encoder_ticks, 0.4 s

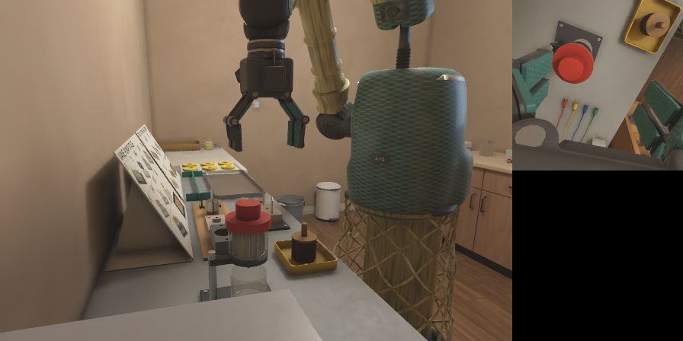R joints 146 -4 21 86 -10 -62 146, 788 0 291, -1 0 -100, -85 53 1, 101. Torso joints 604. Base. Camera 1239 356 365, -75 -63 -21, -64 77 0
3715,2007,2288,3021,1940,1338,3714,101,604,0,0,2048

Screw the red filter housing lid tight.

done
